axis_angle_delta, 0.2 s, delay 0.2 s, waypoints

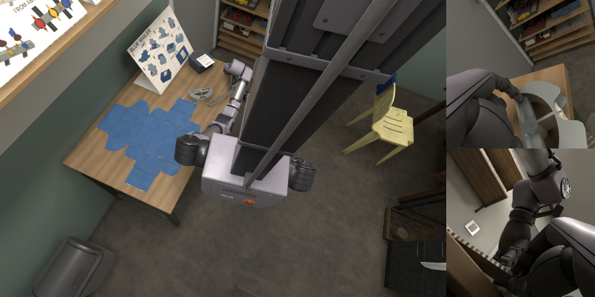R 649 77 838, 61 79 -7, -1 9 100, 0, tips 16 39 124, 21 53 125, 5 54 125, -11 54 121, -29 50 109. L 713 140 855, 1 0 -100, -95 -31 -1, 55, tips 16 0 124, 25 -97 124, 5 -43 74, -11 -40 66, -27 -37 60. Base. Camera -300 98 1940, 43 -1 -90, 20 -97 10

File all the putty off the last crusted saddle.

right position: -0.1 -0.2 0.0; rotation: 0.64 0.76 -0.11 0.5; thumb: 0.6 3.6 -2.0; index: -0.2 -1.9 -1.0; middle: 0.0 -1.4 -0.8; ring: 0.0 -0.4 -0.2; little: 0.0 0.0 0.0
left position: -0.1 -0.1 -0.5; rotation: 0.20 -0.90 0.38 0.8; gripper: 8.0; thumb: 0.2 1.7 -0.4; index: 0.1 -1.7 -0.5; middle: 0.0 0.0 0.0; ring: 0.0 0.0 0.0; little: 0.0 0.0 0.0
base: 0.0 0.0 0.0
